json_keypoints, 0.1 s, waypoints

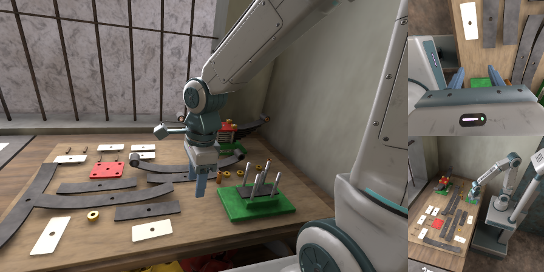R 337 145 142, 0 -1 -100, 100 6 0, 55. Base. Camera -32 256 462, 86 -27 -44, -25 -96 11
{"arm": {"points": [336.7, 146.1, 262.0, 299.2, 142.7, 142.0, 374.5, 147.3, 142.0]}, "base": [0.0, 0.0, 0.000]}

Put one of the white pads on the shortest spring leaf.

{"arm": {"points": [324.0, 218.7, 235.8, 286.0, 218.2, 115.8, 361.5, 219.1, 115.7]}, "base": [-0.1, 0.0, -0.001]}
